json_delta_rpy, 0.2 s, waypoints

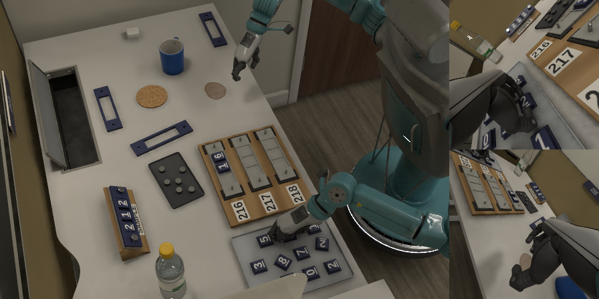R 597 -260 93, 0 0 -100, 87 50 0, 35, tips 15 12 111, 15 82 112, 6 44 74. L 671 257 4, 0 0 -100, -100 2 0, 15, tips 17 -25 106, 17 -66 107, 6 -43 71. Base. Camera 1051 833 1228, -21 -58 -79, -94 33 0

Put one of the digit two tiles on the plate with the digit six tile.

{"right": {"thumb": {"thumb_x": -0.2, "thumb_y": 0.3, "thumb_z": 0.3}, "index": {"index_x": 0.0, "index_y": 0.3, "index_z": 0.4}, "middle": {"middle_x": 0.0, "middle_y": 0.0, "middle_z": 0.1}}, "left": {"position": {"x": 0.0, "y": -0.1, "z": -0.1}, "grip": 0.00, "thumb": {"thumb_x": 0.0, "thumb_y": -6.9, "thumb_z": -1.0}, "index": {"index_x": 1.1, "index_y": 7.0, "index_z": -1.9}, "middle": {"middle_x": 0.0, "middle_y": 0.0, "middle_z": -2.9}}}
